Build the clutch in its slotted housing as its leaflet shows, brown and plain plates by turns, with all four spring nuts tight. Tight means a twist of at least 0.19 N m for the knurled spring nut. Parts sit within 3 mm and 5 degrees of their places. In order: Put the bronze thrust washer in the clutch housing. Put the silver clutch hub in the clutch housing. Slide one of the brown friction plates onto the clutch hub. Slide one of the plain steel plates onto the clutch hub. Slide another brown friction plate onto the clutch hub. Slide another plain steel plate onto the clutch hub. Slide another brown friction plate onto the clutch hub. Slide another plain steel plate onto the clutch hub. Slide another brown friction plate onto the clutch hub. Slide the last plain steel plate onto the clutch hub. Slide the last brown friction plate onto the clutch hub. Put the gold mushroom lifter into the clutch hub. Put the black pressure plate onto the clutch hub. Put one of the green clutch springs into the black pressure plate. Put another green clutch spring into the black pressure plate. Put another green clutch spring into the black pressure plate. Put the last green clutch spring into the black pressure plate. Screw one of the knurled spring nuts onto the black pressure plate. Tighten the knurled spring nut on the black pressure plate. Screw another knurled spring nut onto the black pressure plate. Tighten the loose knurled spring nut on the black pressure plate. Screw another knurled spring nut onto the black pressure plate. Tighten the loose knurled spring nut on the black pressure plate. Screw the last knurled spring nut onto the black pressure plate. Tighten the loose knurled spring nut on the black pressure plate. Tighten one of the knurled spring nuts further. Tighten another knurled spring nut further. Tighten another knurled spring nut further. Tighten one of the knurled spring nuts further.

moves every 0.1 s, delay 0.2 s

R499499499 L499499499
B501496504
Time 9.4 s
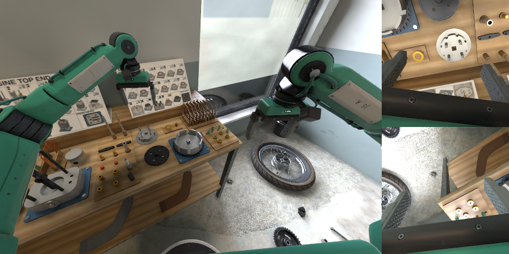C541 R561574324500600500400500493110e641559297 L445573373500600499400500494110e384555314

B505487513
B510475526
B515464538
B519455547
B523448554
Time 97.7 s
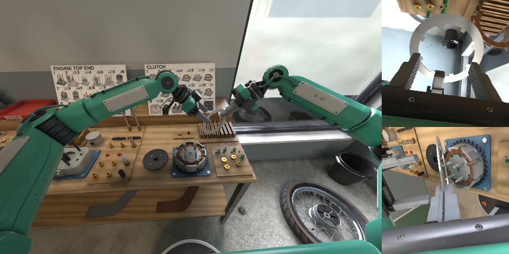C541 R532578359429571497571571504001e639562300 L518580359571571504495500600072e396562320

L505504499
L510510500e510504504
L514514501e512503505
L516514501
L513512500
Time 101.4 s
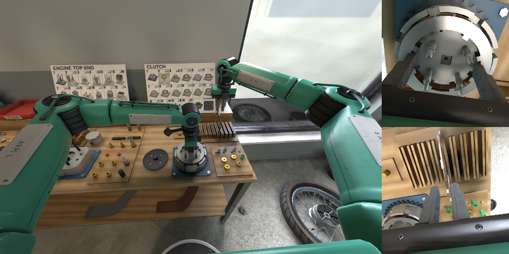C541 R538595394500600500600500505017e603549326 L499623345500600500495500600084e410552324

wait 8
R500505498 L500501500
R500512498 L500504500
R500519499 L500506500
R499522499 L499505499
R499520499 L499503499
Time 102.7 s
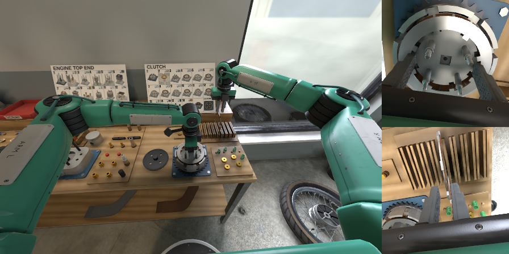C541 R538598393500600500600500505017e604551326 L500624345500600500495500600084e410553324

R500514499
R500507499
hold
hold
hold
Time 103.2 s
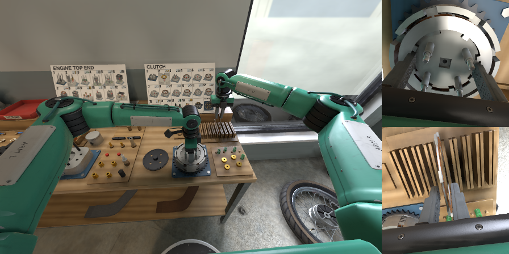C541 R538607394500600500600500505017e604554326 L499625345500600500495500600084e410554324

hold
R499498499
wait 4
R499498499500500500483 L500499499501500500490
L500499499501500500490
L499499499500500500490
R500499498 L499499499
R500496498 L499497499
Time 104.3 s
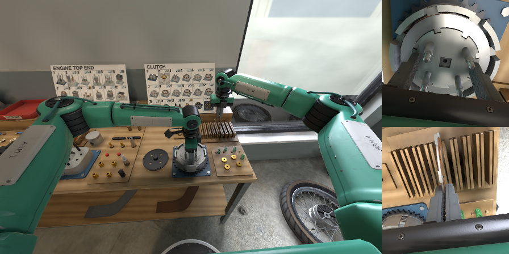C541 R538606394500600500600500505002e604554327 L500625345500600500495500600073e410554325

R499488499 L499492498
R499477498 L499485498
R499465496 L499477498500500499500
R499456494 L498471498500500498503
R499449492e497475498 L495468498501500494500
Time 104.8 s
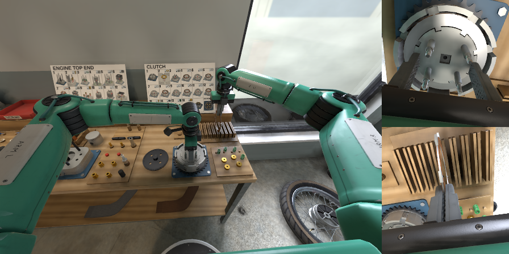C541 R538598393500600500600500505002e604550326 L499619345500600500495500600073e409551324

R499447491 L493469496501500490496
R499446490 L491472495501500488500
R498453488500500503500 L491474495500500487500e468500487
R497472482499500510500 L492475496500500486500
R496492476499500516500 L496476498501501486500
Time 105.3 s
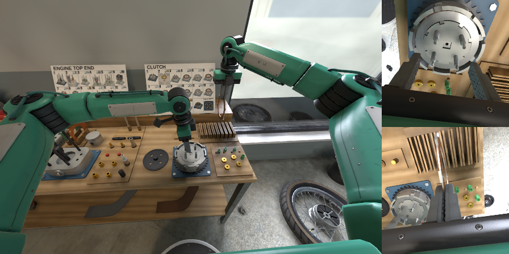C541 R538569388496600500600504505002e604538324 L496603343521598501495500600072e396548319

R496504474499500518500 L502478501501501486500
R495509474499500518500 L508479505501500486500
R494510474499500519500 L513480510500500485500
R494510474499500519500 L519480514500500485500
R495510475498500519500 L526481517501500486500
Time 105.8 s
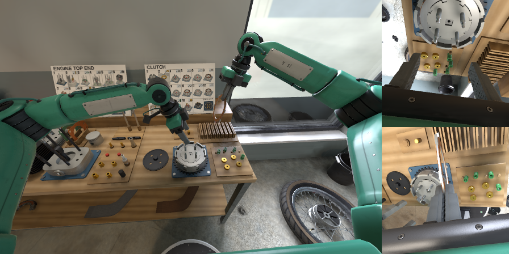C541 R535572374463593499593537505002e620547316 L499591347547588502495500600072e387552315

R495510475498500519500 L531482519501500486500e516508509
R495509475499500519500 L532482521501500486500
R495508476499500518500 L529483520501500486500
R496506479500499515500 L522486516501500489500
R497504485500499510500e512509486 L514491510501500493500
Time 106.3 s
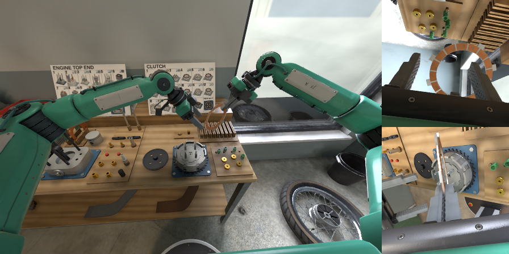C541 R533576362437577497577563503002e634560304 L514582357566575503495500600072e394557319

R498501492500500505500 L506495504500499496500
L501498500
hold
hold
L504504498501500500500
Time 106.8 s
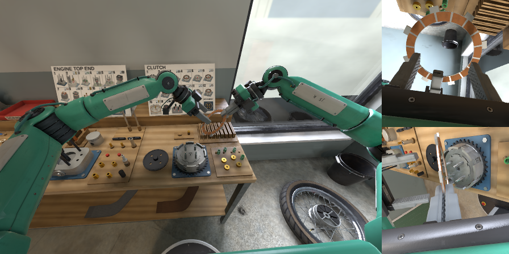C541 R532579359430571497571571504002e638563300 L519581360571571503495500600072e396560320

L510510498
L514514498
L515514498
L512511499
L507507499501500500515
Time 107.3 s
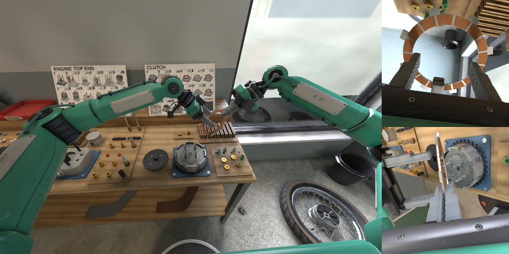C541 R532578359430571497571571504002e638563300 L524586360571571504495500600072e400562322

L503503499
L500501499500500500500
hold
L499499499
hold
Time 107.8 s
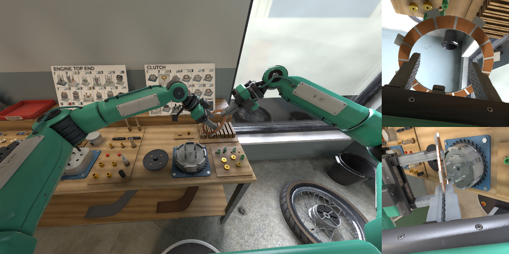C541 R532578359430571497571570504002e638563300 L526589360570571504495499600085e402563322

R499499499
hold
hold
R499499499500500500515
hold
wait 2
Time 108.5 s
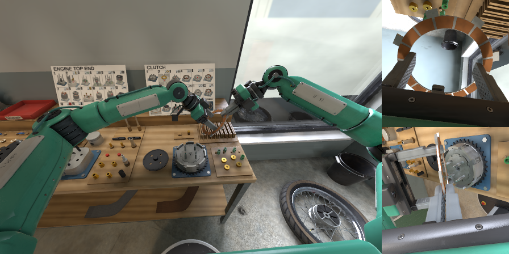C541 R532578359430571496571571504017e638563300 L527589360570571504495499600084e402563322

R502496499 L496501498500500500512
R507491499 L492506498500500501500
R508491505500500496519 L487512495500500505500
R503497516500500488500 L482516491499500512500
R495506528501500480500 L479517488499500517500
R487514536501500474500e478491523 L478517488499500519500e503479501
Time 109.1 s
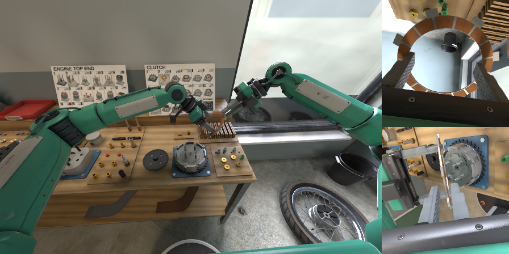C541 R535576362435576497576565504036e636561303 L521594358564577504495500600087e400562322

R483519539502500471500e446477544 L478516488499499519500e506478502
R481520539501500470500 L479515487499500519500e508480502
R478520536501500472500 L479516486498500519500
R474522531502500476500 L479515486498500519500
R469524524502500481500 L479516487499500519500
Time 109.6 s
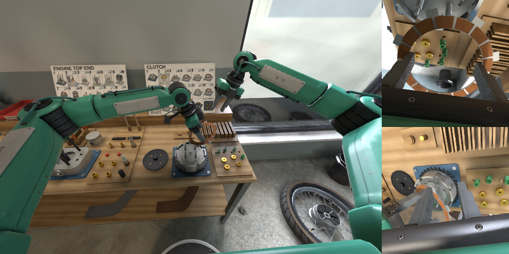C541 R528584381475597498597525505036e608549324 L511602352536593502495500600087e403551322

R464525515502500487500 L479517487499500519500
R460527507502500493500 L482522488499500517500
R458528502 L487528491499500512500
R460529500 L493530495499499507500e507509503
R465531499 L497525498
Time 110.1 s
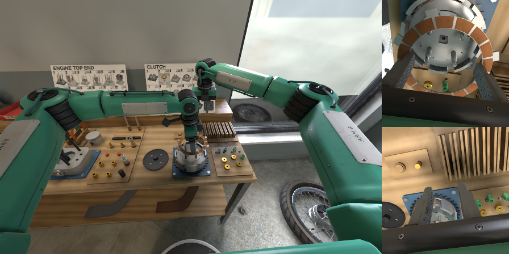C541 R510598391500600500600500505036e582550334 L501613346504600500495500600087e409548324

R475533499 L500516499
R487534499
R495531499
R499525498
R500516498500500500500 L500499499
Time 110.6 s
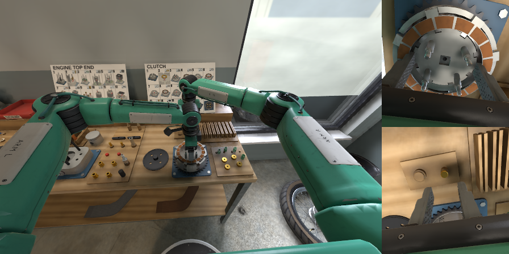C541 R496616391500600500600500505036e572559335 L500622345500600499494501600087e410551324

R500506499
hold
hold
hold
hold
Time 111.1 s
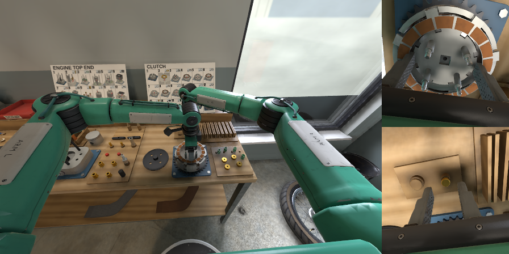C541 R496622391500600500600500505036e572561335 L499622345500600499494501600087e410551324

R501499499
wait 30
R500500499 L500500499
R500505499 L500502499
R500510499 L500504499501500500500
R499514499 L500505499
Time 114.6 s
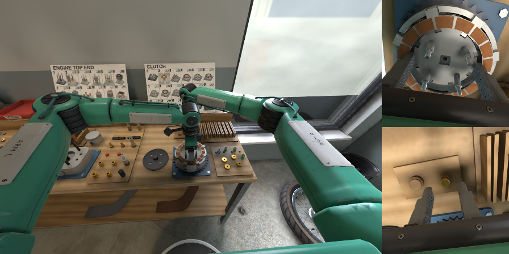C541 R496623391500600500600500505036e572561336 L499623345500600499494501600087e410551324

R499516499 L500504499
R500512499 L500502499
R501506499
hold
hold
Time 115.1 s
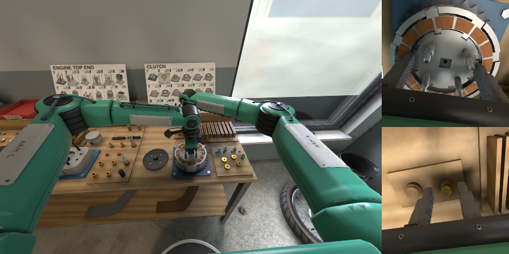C541 R496630391500600500600500505036e571565335 L500625345500600500494500600087e410552324

R500499499500500500471
hold
hold
hold
hold
hold
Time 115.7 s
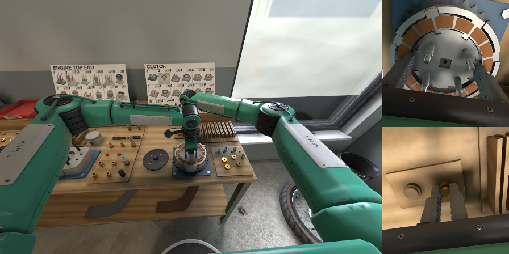C541 R496630391500600500600500505013e571565335 L500625345500600500494500600087e410552324

hold
L500499499500500500490
L500499499500500500490
L500499499500500500495
hold
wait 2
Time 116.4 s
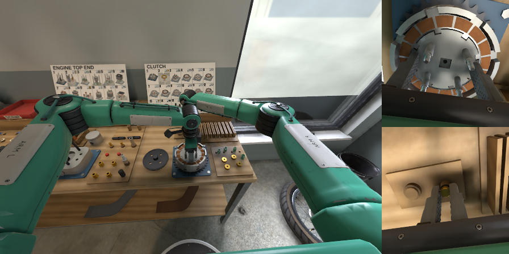C541 R496630391500600500600500505013e571565335 L500625345500600500494500600072e410552324

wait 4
L500496499
L500486499
L499475499
L496466499
R500495499 L488465499500497500474e488479494
R500487499 L472472500500487500500
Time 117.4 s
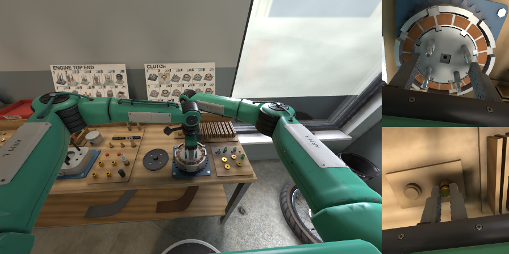C541 R496630391500600500600500505013e571565335 L499615345500600500494500600072e409547324

R499477498 L459482500500476500500
R499469498 L451492499500467500500
R499464498 L449497500500461500500
R500464496 L448500500500459500500e459498477
R501468487 L450503500500459500500e462498476
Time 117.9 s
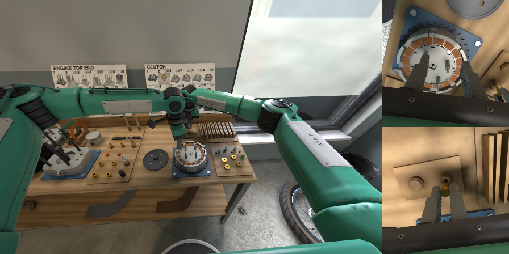C541 R496618391500600500600500505013e572559335 L477608346500600500448500585046e390542315

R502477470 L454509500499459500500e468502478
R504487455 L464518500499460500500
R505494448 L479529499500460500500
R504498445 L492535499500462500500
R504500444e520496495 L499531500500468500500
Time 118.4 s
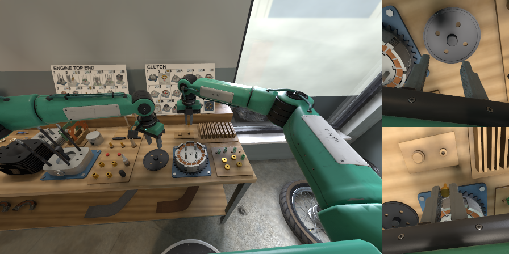C541 R497608376500600501600500505013e583554334 L457614346500600500405500532046e374545305

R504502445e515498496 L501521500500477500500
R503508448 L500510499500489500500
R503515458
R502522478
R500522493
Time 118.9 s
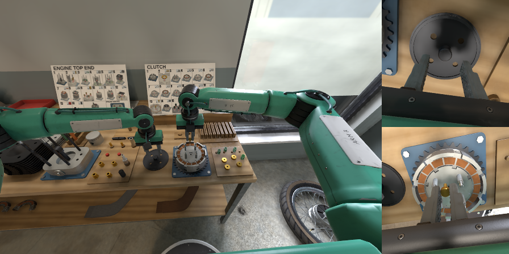C541 R499610348500600501600500505013e591554332 L455626346500600500401500489046e374550306

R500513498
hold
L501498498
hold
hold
